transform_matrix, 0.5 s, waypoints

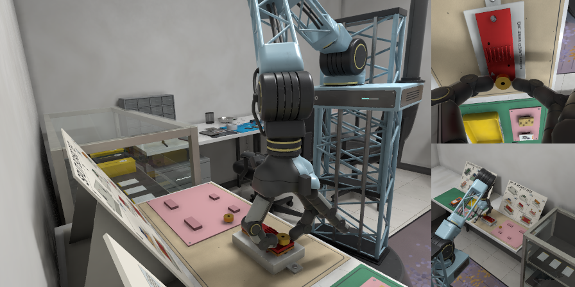R 782 216 43, 0 0 -100, -94 33 0, 29, tips 0 -28 158, 30 124 157, 0 25 160, -30 123 159. Camera 1173 480 357, -64 -73 -24, -74 67 -6
matrix: -0.334 -0.943 0.005 0.782 -0.943 0.334 0.004 0.216 -0.005 -0.003 -1.000 0.043; gripper: 0.029; thumb: 0.000 -0.028 0.158; index: 0.030 0.124 0.157; middle: 0.000 0.025 0.160; ring: -0.030 0.123 0.159

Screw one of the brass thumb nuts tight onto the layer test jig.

matrix: 0.168 -0.986 0.001 0.781 -0.986 -0.168 0.003 0.216 -0.003 -0.002 -1.000 0.040; gripper: 0.020; thumb: 0.000 -0.024 0.157; index: 0.030 0.121 0.160; middle: 0.000 0.018 0.158
